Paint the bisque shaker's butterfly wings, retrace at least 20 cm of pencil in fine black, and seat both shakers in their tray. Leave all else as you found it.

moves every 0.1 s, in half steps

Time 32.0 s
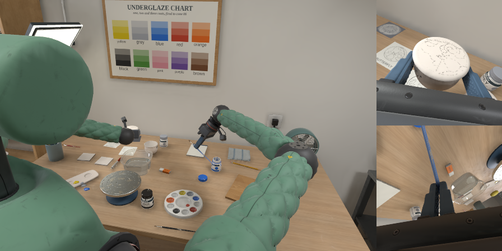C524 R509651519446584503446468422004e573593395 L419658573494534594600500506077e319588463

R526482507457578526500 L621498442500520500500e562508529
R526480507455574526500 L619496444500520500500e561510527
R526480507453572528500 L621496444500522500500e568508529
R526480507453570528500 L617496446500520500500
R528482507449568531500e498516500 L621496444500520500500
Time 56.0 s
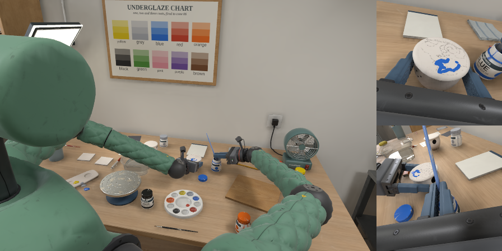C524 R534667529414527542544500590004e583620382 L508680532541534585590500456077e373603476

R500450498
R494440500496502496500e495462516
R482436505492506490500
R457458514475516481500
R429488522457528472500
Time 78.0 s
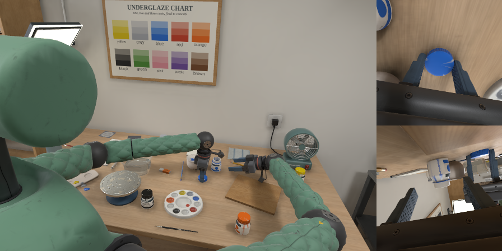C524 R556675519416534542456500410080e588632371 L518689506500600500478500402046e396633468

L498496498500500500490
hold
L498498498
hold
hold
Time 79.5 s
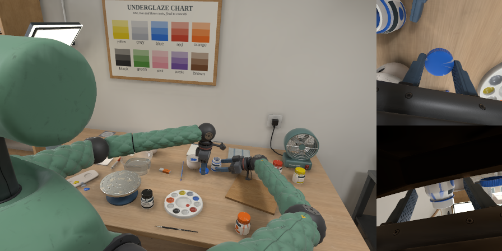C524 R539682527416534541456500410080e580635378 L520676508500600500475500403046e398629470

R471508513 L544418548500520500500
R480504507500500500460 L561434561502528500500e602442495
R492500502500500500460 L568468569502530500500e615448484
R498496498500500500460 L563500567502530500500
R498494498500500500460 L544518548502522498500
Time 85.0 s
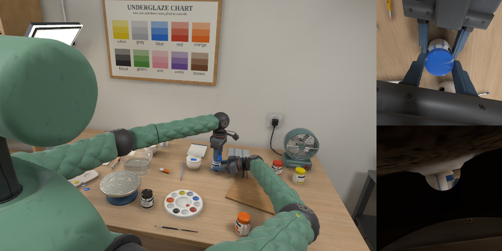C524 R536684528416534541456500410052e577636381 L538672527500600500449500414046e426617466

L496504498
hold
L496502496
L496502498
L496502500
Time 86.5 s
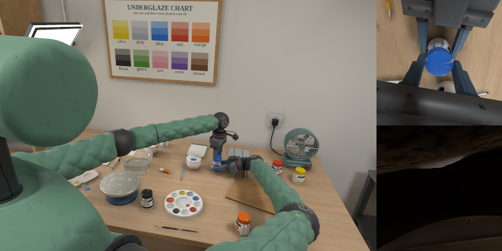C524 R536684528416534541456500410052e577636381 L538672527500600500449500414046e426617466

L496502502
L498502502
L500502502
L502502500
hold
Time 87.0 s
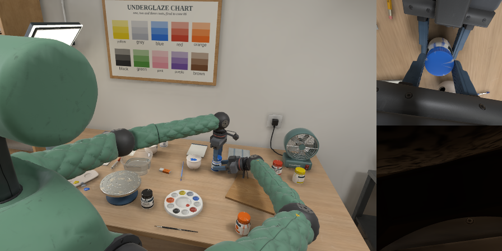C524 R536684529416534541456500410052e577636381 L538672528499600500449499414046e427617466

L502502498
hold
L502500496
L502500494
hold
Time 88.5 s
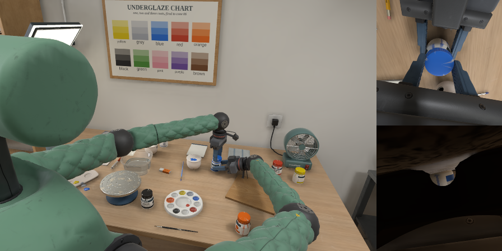C524 R536684528416534541456500410052e577636381 L538672527500600500449500414046e425617466

L492502500
L494502500
L494502502
L496502502
L498502502
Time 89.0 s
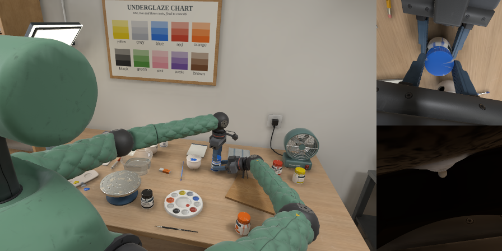C524 R536684528416534541456500410052e577636381 L538672528500600500449500414046e425617466

hold
L498502500
L500502502
hold
L500502500
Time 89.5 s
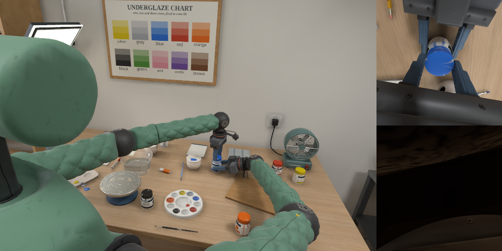C524 R536684529416534542456499410052e577636381 L538672528499600500449499414046e427617466

L502502500
hold
L502500500
hold
L500500498
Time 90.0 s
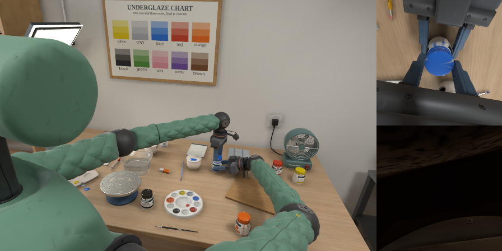C524 R537684529416534542455499410052e577636381 L538672528499600500449499414046e427617465

L496502496
L494500496
L494500496
L496500496
L496502496
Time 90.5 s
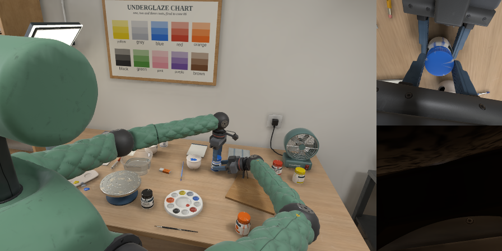C524 R536684528416534541456500410052e577636381 L538672528500600500449500414046e426617466

hold
hold
L498502496
L500502496
L502502496
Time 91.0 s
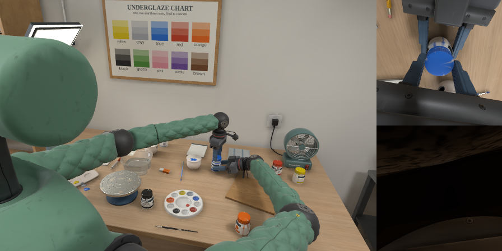C524 R536684528415534541456500410052e577636381 L538672528500600500449500414046e426617466

L502502494
L502502492
hold
L502502492
L499502490
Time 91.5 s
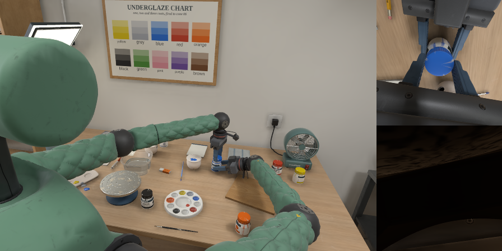C524 R536684528415534541456500410052e577636381 L538672527500600501449500414046e426617466

hold
L497502490
hold
L498504494500500500500
L496502502
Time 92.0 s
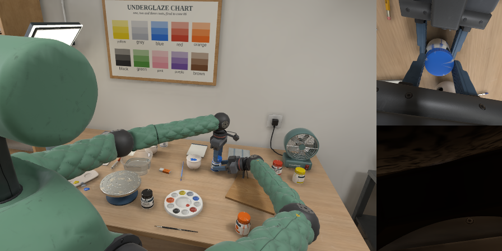C524 R536684528416534541456500410052e577636381 L538672527499600501449501414046e425618466

L496500502
L496496500500502500500
hold
L496498498
R498494498 L496500496
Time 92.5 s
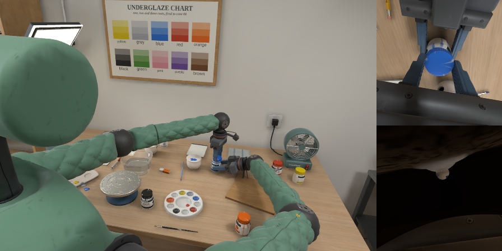C524 R536683528416534541456500410052e577636381 L538672527499600501449500414046e426617466

L498502496
L496502496
hold
L494502494
hold
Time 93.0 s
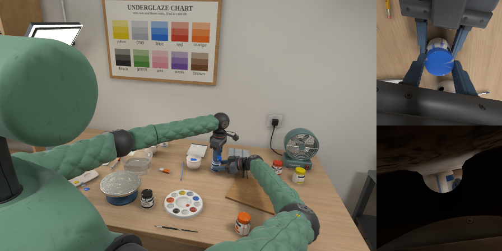C524 R536684528416534541456500410052e577636381 L538672527499600502449501414046e425618466

L494502494
L492502494
hold
L492502496
L492504498
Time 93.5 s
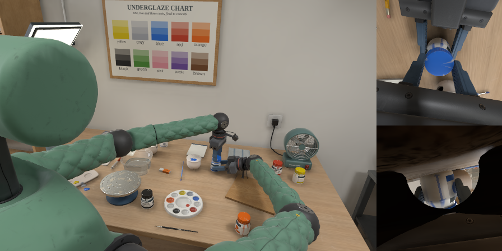C524 R535684528415535541457501410052e577636381 L537672527500600502448501414046e424618466

L494504500
L496504500
L498502500500502500500
L498502500
L498504500
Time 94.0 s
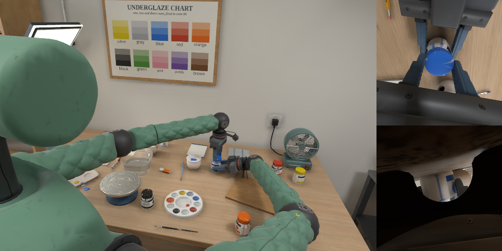C524 R536684529416535541456500410052e577636381 L538672527499600501448501415046e425618466

L498502500
L498502498
L496502498
L492502500
hold
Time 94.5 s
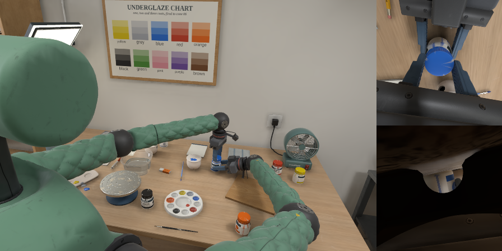C524 R536684529416535541456500410052e577636381 L537672528500600501448501415046e425618466

L492502500
hold
L494502500
L496502502
L496502502
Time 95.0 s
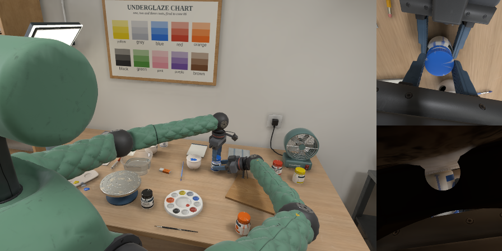C524 R536683529415534541456500410052e577636381 L537672528500600501448501415046e425618466

L496500500
L496498498
L496498498
L496500498
L498502498502502500500
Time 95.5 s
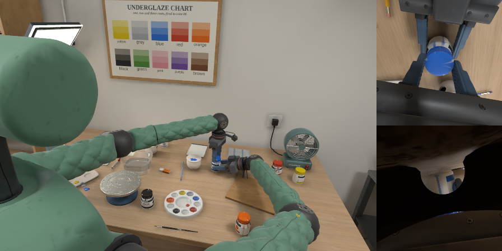C524 R536683529416534541456500410052e577636381 L537673528500600501447500415046e425618466

L498504498
L498504498
L496504498500500498500
hold
L498504498500500500500
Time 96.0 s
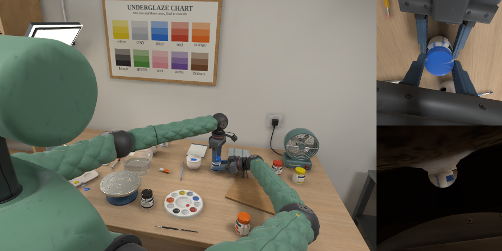C524 R536683528416534541456500410052e577636381 L537673528500600501447501415046e425619466

hold
L498502498
hold
R496496496 L496496498
hold
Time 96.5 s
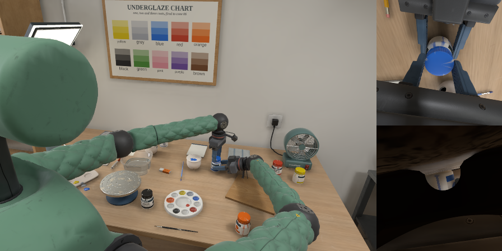C524 R536683528416534541456500410052e577636381 L537673528500600500447500415046e425618466

hold
hold
hold
hold
R498496498
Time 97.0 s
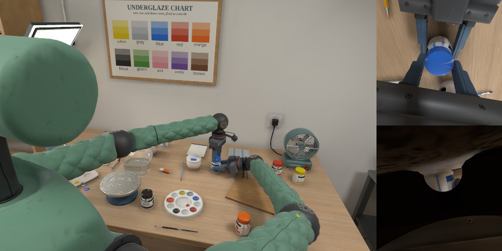C524 R536683528416534541456500410052e577636381 L537673528500600500447500415046e425619466

hold
hold
L498496498500496500500
L498498498500494498500
hold
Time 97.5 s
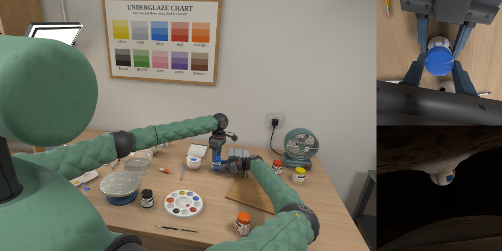C524 R536683528415534541456500410052e577636381 L537673528500600500449500414046e425619466

L498500498500506498500
L498500498500522500500
L498500498500544500500
L498500498500574500500
L498500498500594500500e524490493
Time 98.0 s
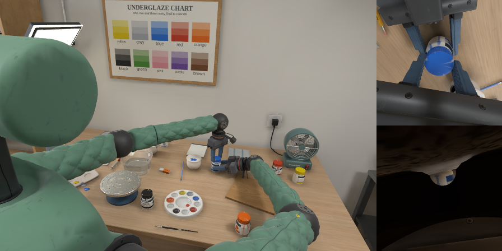C524 R536683528415534541456500410052e577636381 L537673528500600501419500442046e425618466

L496500498500604500500
L496500498498604500500
R498496498 L496500498498602502500
L496500498498602502500e530490491
L496500498498604502500
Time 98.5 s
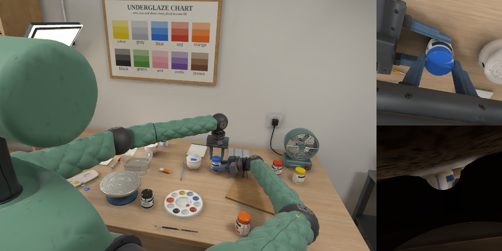C524 R536683528415533541456499410052e577636381 L537674528501600501406501533046e424615467

L496500498500602502500
L496500498500604504500
L494500498500604504500e536490490
L494500498500604504500
L494500498502600502500
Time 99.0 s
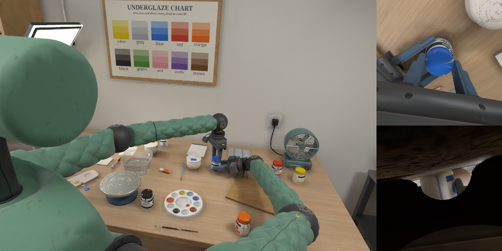C524 R536683528415533541456500410052e576637381 L537674528501600500473501596046e424613467

L496500498502602502500
L496500498502602502500e532492490
L496500500502604502500
L496500500502602502500
L496500498502602502500
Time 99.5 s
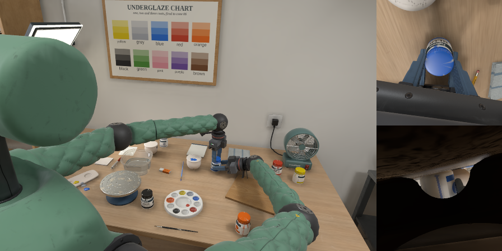C524 R536683528415533541456500410052e576636381 L537674528501600499564500577046e424611468

L496500498502600502500e527498489
L496500500502600502500
L496500500502604502500
L496500500502604502500e529500489
L494500500502594500500
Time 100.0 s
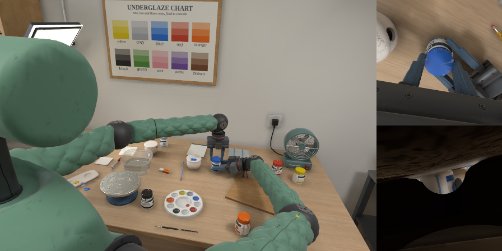C524 R536683528415533541456500410052e576637381 L537674528501600500600499494046e424609468

L496500500502578502500
L496500500502562502500
L496498498502546502500
L496498498502536502500
L496498498502530502500e531500488
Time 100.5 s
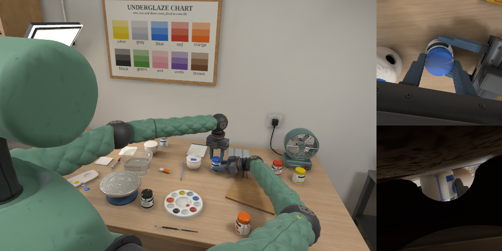C524 R536683529416533543455500411052e577637380 L537674528501600500586499450046e423609468

L496498500502522502500
L496498500502514502500
L496500498502508502500
hold
hold
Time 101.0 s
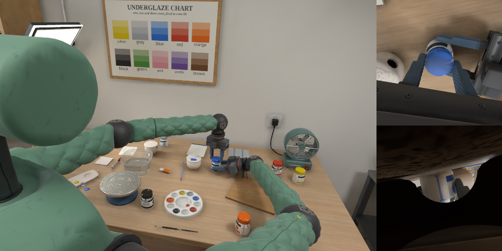C524 R536683529416533543454500411052e577637380 L537674528501600500583499444046e423608468

hold
hold
hold
hold
hold
